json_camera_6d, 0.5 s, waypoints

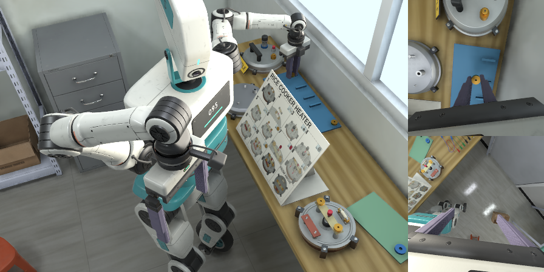R -42 152 895, 6 69 72, -54 63 -56, 128. L 385 -272 1915, 6 68 73, 82 -45 35, 25. Base. Camera 1299, -6 -69 -72
{"right": {"position": [-0.042, 0.152, 0.895], "rotation": [0.840, 0.357, -0.409, -0.539, 0.631, -0.558], "gripper": 0.128}, "left": {"position": [0.385, -0.272, 1.915], "rotation": [-0.570, -0.578, 0.584, 0.820, -0.451, 0.353], "gripper": 0.025}, "base": [0.000, 0.000, 0.000]}

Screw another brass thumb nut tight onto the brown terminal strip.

{"right": {"position": [-0.042, 0.152, 0.895], "rotation": [0.840, 0.357, -0.409, -0.539, 0.631, -0.558], "gripper": 0.128}, "left": {"position": [0.416, -0.175, 1.751], "rotation": [-0.722, -0.470, 0.508, 0.690, -0.550, 0.471], "gripper": 0.021}, "base": [0.000, 0.000, 0.000]}
